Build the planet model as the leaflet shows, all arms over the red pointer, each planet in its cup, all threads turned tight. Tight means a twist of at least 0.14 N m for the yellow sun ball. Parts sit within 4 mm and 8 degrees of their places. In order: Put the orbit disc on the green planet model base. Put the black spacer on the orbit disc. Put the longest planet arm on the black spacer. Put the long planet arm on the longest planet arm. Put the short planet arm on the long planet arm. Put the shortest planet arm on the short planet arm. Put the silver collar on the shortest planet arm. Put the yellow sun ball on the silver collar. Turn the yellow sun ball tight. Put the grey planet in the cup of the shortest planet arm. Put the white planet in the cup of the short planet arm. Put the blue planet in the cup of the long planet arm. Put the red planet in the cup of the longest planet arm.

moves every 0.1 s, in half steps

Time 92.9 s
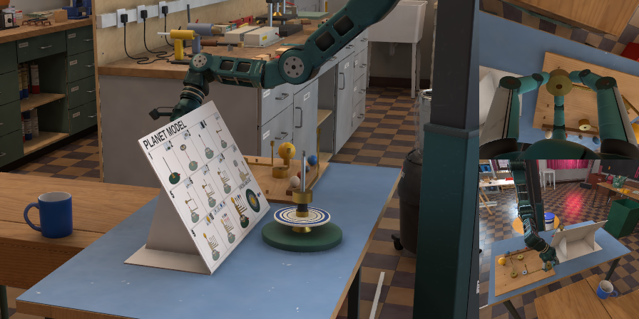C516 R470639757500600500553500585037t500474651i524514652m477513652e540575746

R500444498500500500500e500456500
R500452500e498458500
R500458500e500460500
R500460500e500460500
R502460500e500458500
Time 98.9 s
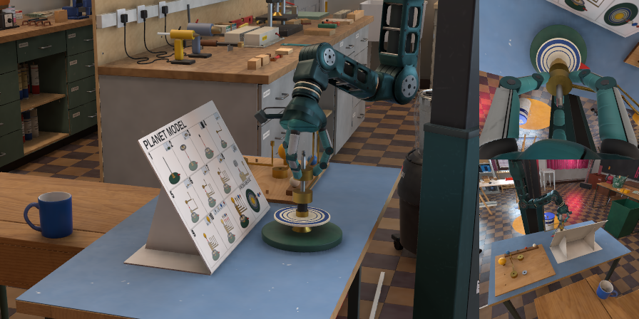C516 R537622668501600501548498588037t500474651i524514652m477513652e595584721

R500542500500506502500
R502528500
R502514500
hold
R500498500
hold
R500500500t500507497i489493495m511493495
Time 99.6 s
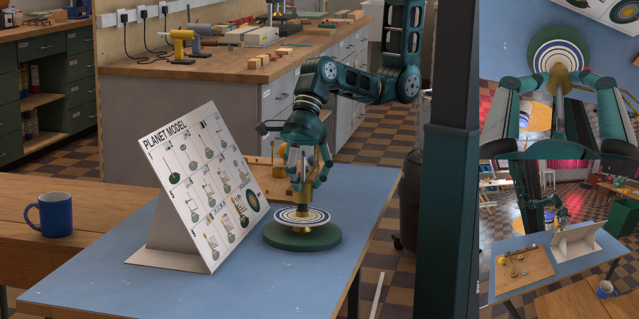C516 R537629668501600502550498587037t500474651i524514652m477513652e597584722

Rt500502500i496498499m504498499
R500502500t500499500i501500500m499500500
Rt500499500i501501500
Rt500498500i501501500m499501500
Rt500497500i502501500m498501500
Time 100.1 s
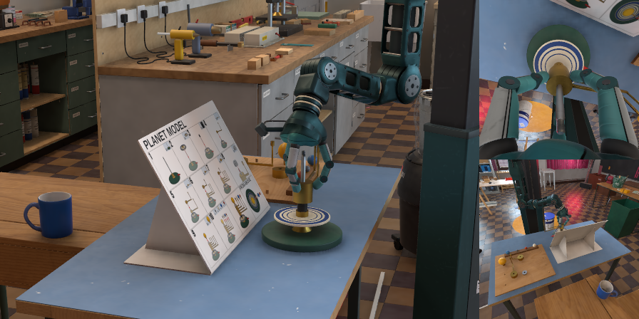C516 R537629668500600502550498587041t500472652i526515652m475515652e597584722

R500500500t500494500i505503500m494503500
Rt500491501i508504500m491505500
Rt500492501
hold
Rt500497500
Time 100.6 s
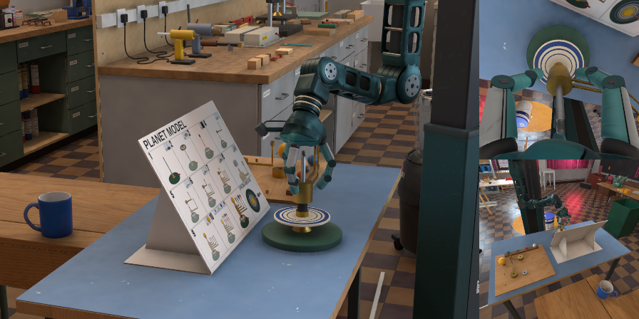C516 R537629668501600502550498587060t500462652i533519652m466519652e597584722

R500496500t500499500m501500500
R500478500
R500454500
R500428500i499500500
R498412502498502500500
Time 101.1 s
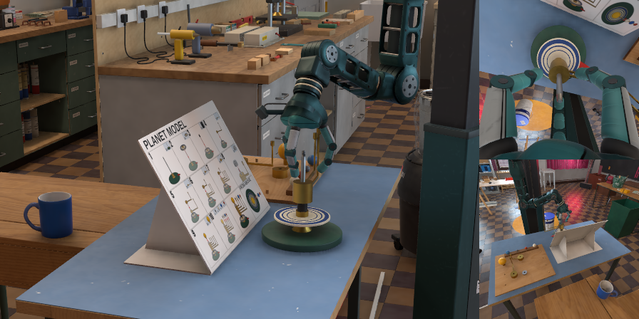C516 R537617668500600501550499587061t500461652i534519652m467519652e595584721

R490410510493506506500
R480420522490512512500
R467440537487518517500
R459462549486522519500
R456478556486526521500
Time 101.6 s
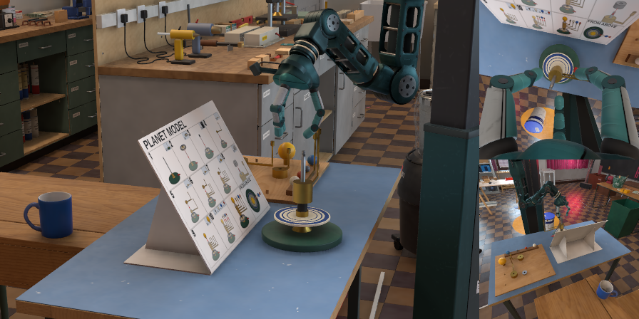C516 R530601675488599491560514579060t500461652i533519652m467519652e595584721

R455486558486526521500
R455492560488526523500
R456496564491528524500
R459500568491528524500
R459502572492528522500
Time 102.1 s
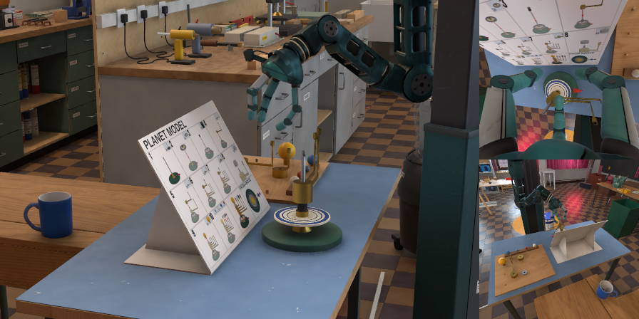C516 R516599694462592486573539556060t500461652i533519652m467519652e606583725

R460504575494530522500
R459508580496530521500
R462510585498530521500
R463512589498532521500
R466516595499532516500
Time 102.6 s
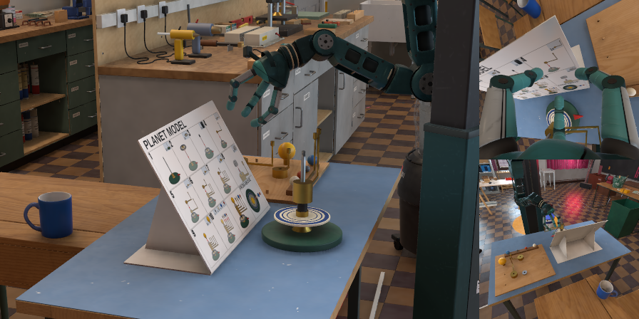C516 R505601717443582496577555532060t500461652i533519652m467519652e614582722

R469518598500532512500
R471518600502532510500
R476520601501532506500
R480522602500530500500
R484524601499530496500
